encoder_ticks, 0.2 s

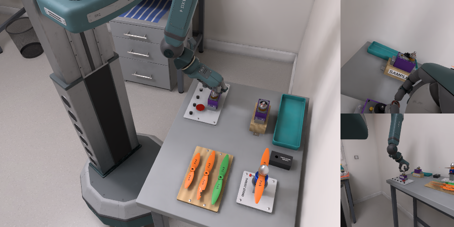R joints -27 70 126 -59 24, 409 207 77, 1 28 -96, 99 14 5, 4, tips 18 33 107, 18 59 108, 6 45 63. Torso joints 905. Base. Camera 869 -433 844, -49 45 -75, 72 69 -6
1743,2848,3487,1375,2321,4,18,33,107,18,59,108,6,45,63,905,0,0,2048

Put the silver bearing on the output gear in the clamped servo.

1743,2856,3480,1374,2321,0,18,38,104,19,53,106,6,44,64,905,0,0,2048
